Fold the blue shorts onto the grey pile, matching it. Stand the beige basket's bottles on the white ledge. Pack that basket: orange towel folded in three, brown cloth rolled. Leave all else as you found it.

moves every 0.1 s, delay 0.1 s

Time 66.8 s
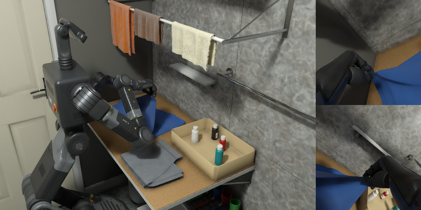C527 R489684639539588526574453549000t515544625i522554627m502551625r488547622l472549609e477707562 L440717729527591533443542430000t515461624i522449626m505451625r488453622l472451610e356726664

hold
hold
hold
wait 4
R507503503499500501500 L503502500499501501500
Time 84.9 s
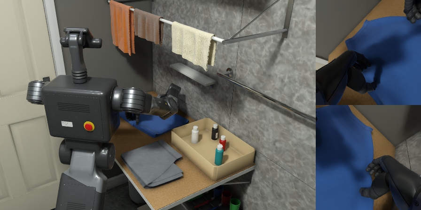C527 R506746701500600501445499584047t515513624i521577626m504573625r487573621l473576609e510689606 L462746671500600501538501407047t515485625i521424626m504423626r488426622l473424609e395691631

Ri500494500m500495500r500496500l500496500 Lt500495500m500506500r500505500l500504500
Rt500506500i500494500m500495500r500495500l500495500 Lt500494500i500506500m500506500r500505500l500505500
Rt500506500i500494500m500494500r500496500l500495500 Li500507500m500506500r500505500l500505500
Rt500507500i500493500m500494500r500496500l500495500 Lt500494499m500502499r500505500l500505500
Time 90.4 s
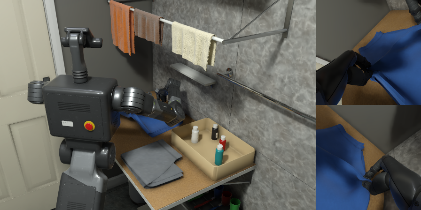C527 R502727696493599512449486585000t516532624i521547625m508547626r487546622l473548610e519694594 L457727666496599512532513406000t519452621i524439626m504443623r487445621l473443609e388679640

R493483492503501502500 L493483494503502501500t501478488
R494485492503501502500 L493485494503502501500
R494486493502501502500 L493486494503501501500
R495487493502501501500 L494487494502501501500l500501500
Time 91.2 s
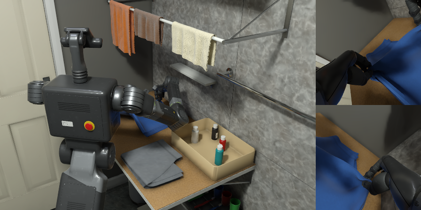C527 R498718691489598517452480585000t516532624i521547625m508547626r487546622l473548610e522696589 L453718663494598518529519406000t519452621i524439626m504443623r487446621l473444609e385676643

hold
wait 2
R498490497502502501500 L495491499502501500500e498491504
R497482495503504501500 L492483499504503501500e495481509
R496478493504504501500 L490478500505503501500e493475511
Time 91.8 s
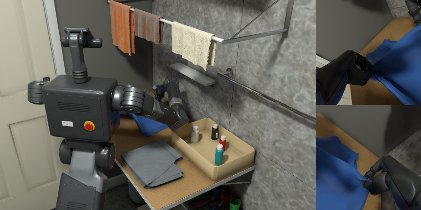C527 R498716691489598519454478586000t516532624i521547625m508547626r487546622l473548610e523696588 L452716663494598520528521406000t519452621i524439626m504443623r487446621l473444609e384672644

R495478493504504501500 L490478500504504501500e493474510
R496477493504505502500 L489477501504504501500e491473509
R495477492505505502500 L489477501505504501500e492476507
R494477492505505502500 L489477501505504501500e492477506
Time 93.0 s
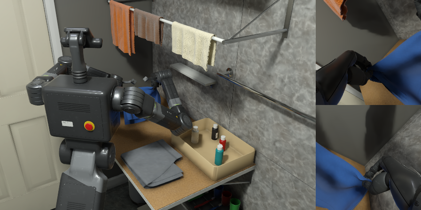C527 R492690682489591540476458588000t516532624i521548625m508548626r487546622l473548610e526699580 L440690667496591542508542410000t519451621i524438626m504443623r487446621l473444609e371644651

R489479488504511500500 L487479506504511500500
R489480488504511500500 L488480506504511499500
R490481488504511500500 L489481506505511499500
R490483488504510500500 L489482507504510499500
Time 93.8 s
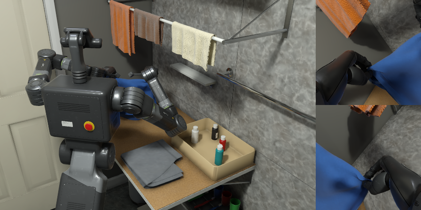C527 R485675672503585553504447585000t516532624i521548625m508548626r487546622l473548610e518703585 L432675674513585551482553417000t519451621i524438626m504443623r487446621l473444609e344634649

R491488490503508500500 L491489507503508499500
R491489490503508500500 L492489506503508499500
R492490490502507500500 L492490506503508499500
R494494493501504500500 L495493503
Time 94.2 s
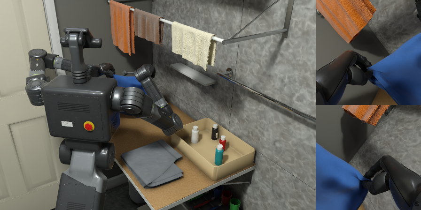C527 R482671669509583556513444582000t516532624i521548625m508548626r487546622l473548610e515703588 L429671677518583553473556422000t519451621i524438626m504443623r487446621l473444609e336633646

R498497497501502499500
R500499499 Lm500503499
R501499499500500500500
Li496523491
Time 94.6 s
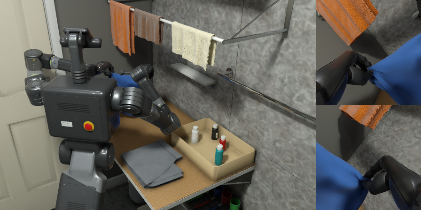C527 R480670668512582556516442580000t516532624i521548625m508548626r487546622l473548610e513703590 L428670678521582553470557423000t519451621i524438626m504444623r487446621l473444609e332633645

hold
Lm500503499
Lr500501500
hold
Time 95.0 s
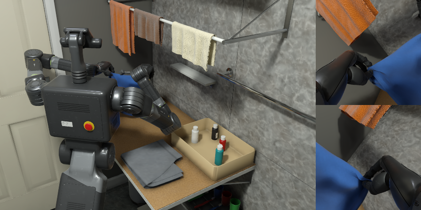C527 R480670668511582556516443580000t516532624i521548625m508548626r487546622l473548610e513703590 L428670678521582553471557423000t520451620i526439626m504444623r487446621l473444609e332634645

Lm500504498l500501500
L499498498t499478488
hold
hold
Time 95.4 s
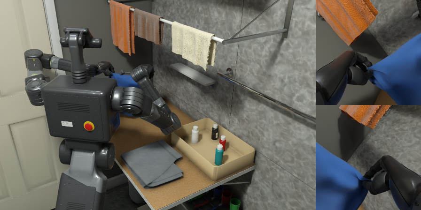C527 R481670668511582556516443580000t516532624i521548625m508548626r487546622l473548610e513703590 L428670678521582553470557423000t520451621i527439626m504445623r487447621l473445609e332633645

hold
Li493523491
hold
hold
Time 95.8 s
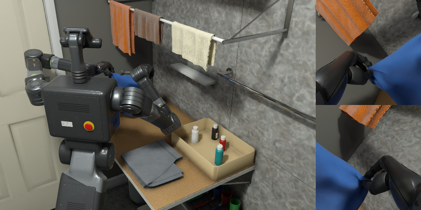C527 R480670668511582556516443580000t516532624i521548625m508548626r487546622l473548610e513703590 L428670678521582553470557423000t519450621i525439627m504445623r487447621l473445609e332633645

Lm501503499
hold
Li499525490r500501500
hold
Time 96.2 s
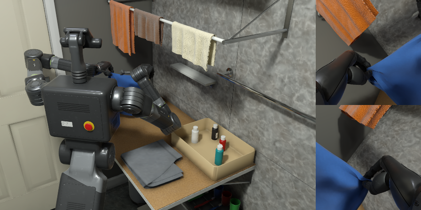C527 R480670668511582556516443580000t516532624i521548625m508548626r487546622l473548610e513703590 L428670678521582553470557423000t517450621i521438627m504445623r487447621l473445609e332633645

hold
L500499499i489520492m500505498l500501500
Lt501479488
Li491519492
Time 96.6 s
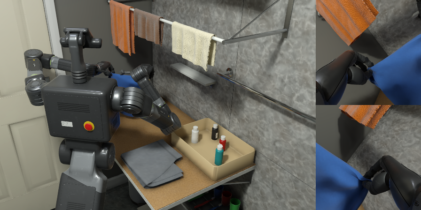C527 R480670668511582556516443580000t516532624i521548625m508548626r487546622l473548610e513703590 L428670678521582553470557423000t516449620i525441627m504443624r487448621l472445609e332634645

Li498523490
Lt505480489
hold
Li490517493
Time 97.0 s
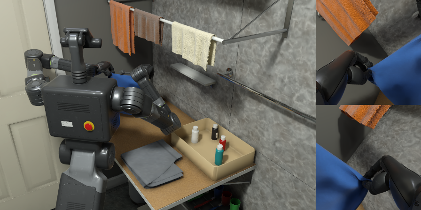C527 R480670668511582556516443580000t516532624i521548625m508548626r487546622l473548610e513703590 L428670678521582553471557423000t517448620i530444626m504442625r487448621l472446609e332634645

hold
Li490518492
Li493520491r500501500
Lt505481489
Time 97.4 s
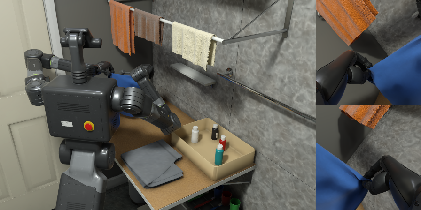C527 R480670668511582556516443580000t516532624i521548625m508548626r487546622l473548610e513703590 L428670678521582553470557423000t514447620i525442626m503441625r487448621l472446609e333634645

Li497522491
hold
hold
hold
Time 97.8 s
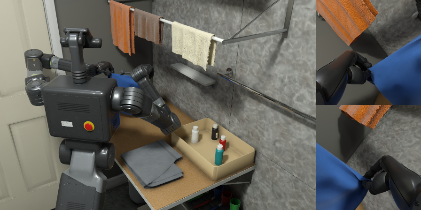C527 R480670668511582556516443580000t516532624i521548625m508548626r487546622l473548610e513703590 L428670678521582553470557423000t514447620i525442627m503440626r487449621l472446609e333634645

hold
hold
hold
hold
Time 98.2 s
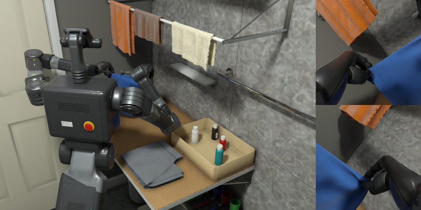C527 R480670668511582556516443580000t516532624i521548625m508548626r487546622l473548610e513703590 L428670678521582553471557423000t514447620i526442627m503440626r487449621l472446609e333634645

hold
hold
hold
hold
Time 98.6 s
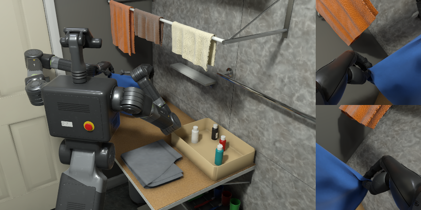C527 R480670668511582556516443580000t516532624i521548625m508548626r487546622l473548610e513703590 L428670678521582553471557423000t514447620i526442627m503440626r487449621l472446609e333634645

hold
hold
hold
hold
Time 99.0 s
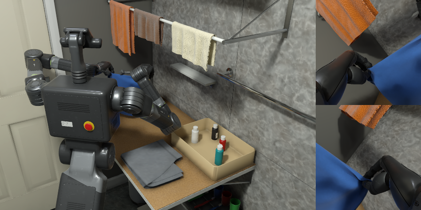C527 R480670668511582556516443580000t516532624i521548625m508548626r487546622l473548610e513703590 L428670678521582553471557423000t514447620i526442627m503440626r487449621l472446609e333634645

hold
hold
hold
hold
hold
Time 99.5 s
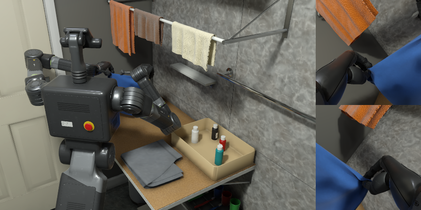C527 R480670668511582556516443580000t516532624i521548625m508548626r487546622l473548610e513703590 L428670678521582553471557423000t514447620i526442627m503440626r487449621l472446609e333634645

hold
hold
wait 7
B499500499
B496501493
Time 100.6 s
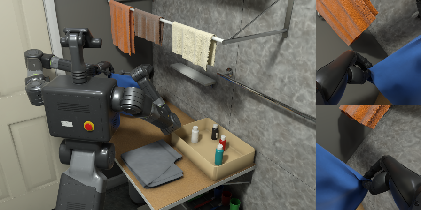C527 R480670668511582556516443580000t516532624i521548625m508548626r487546622l473548610e513703590 L428670678521582553471557423000t514447620i526442627m503440626r487449621l472446609e333634645

B490502483
B483503471
B477504460
B471505451
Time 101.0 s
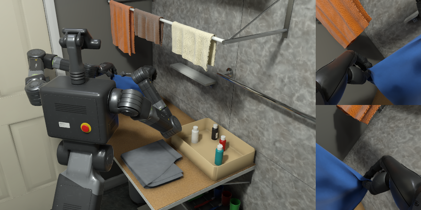C527 R487670656516582555523443579000t516532624i521548625m508548626r487546622l473548610e513703576 L435670670525582551464557426000t514447620i526442627m503440626r487449621l472446609e337633645

B466507443
B462508436
B459509429
B457509426
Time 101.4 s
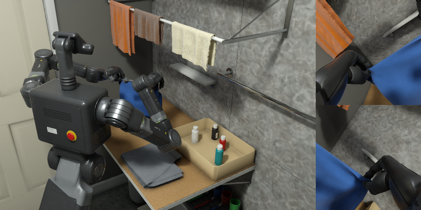C527 R497670629524582552535443574000t516532624i521548625m508548626r487546622l473548610e510703551 L448670652533582547453557433000t514447620i526442627m503440626r487449621l472446609e346633644

B455510422
B455510422
B456510423
B457510426
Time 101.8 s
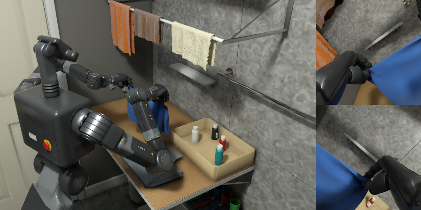C527 R503670590536582545552443564000t515532624i521548625m508548626r487546622l473548610e498703511 L461669624543582538438557446000t514447620i526442627m503440626r487449621l472446609e360633640

Lm501510495 B458509428
B462508435
B466507442
B471506450
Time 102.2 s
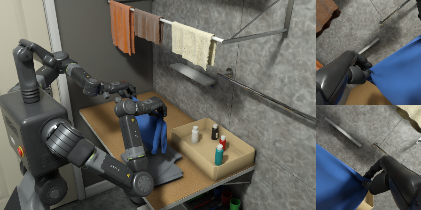C527 R500670555544582536564443551000t515532624i521548625m508548626r487546622l473548610e479703478 L466669596550582528428557460000t514447620i526442627m503440626r487449621l472446609e371634633

B476505459
B482503469
B488502480
B494501490
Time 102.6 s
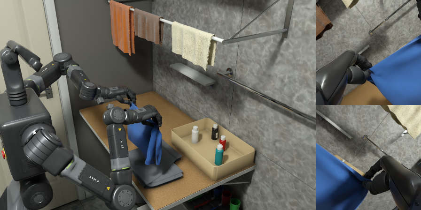C527 R495669536548582531569443544000t515532624i521548625m508548626r487546622l473548610e464703460 L467669581553582522424557468000t514447620i526442627m503440626r487449621l472446609e377634628

hold
hold
hold
hold
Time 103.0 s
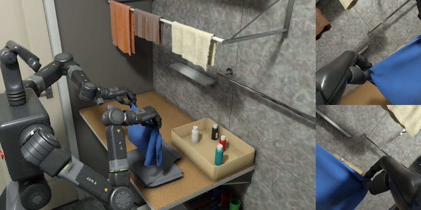C527 R496670535549582530570443543000t515532624i521548625m508548626r487546622l473548610e461703458 L467670580553582521424557469000t514447620i526442627m503440626r487449621l472446609e378634628

hold
L498498499
hold
hold
